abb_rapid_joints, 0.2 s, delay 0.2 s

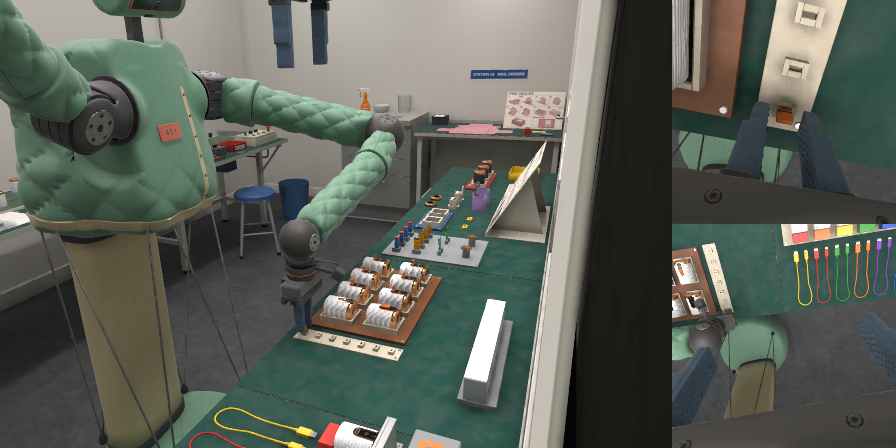R joints -19 132 31 105 129 -85 32, 676 -401 615, 0 0 -100, 0 -100 0, 110. L joints 79 13 -109 111 -109 74 -83, 534 -146 31, 0 0 -100, -9 -100 0, 24. Torso joints 738. Camera 958 -1064 624, -33 89 -33, 94 34 -3
T_ROB_R: MoveAbsJ [-19.0,131.7,30.7,105.2,128.8,-84.7,31.7], vmax, fine, tool0;
T_ROB_R: g_MoveTo 110.0;
T_ROB_L: MoveAbsJ [78.8,13.1,-109.2,110.9,-109.1,74.0,-82.6], vmax, fine, tool0;
T_ROB_L: g_MoveTo 24.0;
Set_torso [738.5];

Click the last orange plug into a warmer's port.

T_ROB_L: MoveAbsJ [78.4,13.0,-109.4,110.6,-109.4,73.8,-82.4], vmax, fine, tool0;
